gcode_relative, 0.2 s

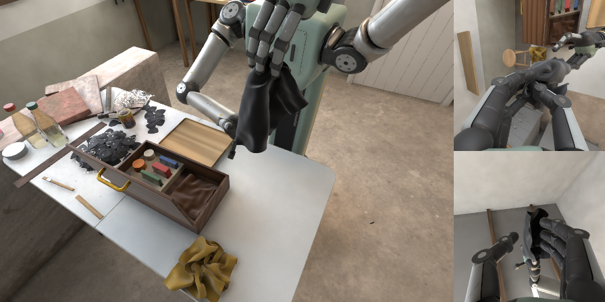R 554 161 335, 61 50 62, -41 86 -30, 36, tips 0 -28 145, 23 26 147, 0 26 147, -23 26 146. L 550 211 518, 54 -10 -83, -84 -11 -53, 0, tips 0 5 145, 23 2 145, 0 -11 148, -23 4 144. Base. Camera 885 418 729, -49 -46 -74, -64 77 -4

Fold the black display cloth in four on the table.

T1 G91 G1 X4.4 Y3.4 Z4.6 A0.0 B0.0 C0.0 S36.2
T2 G91 G1 X0.1 Y0.3 Z-0.1
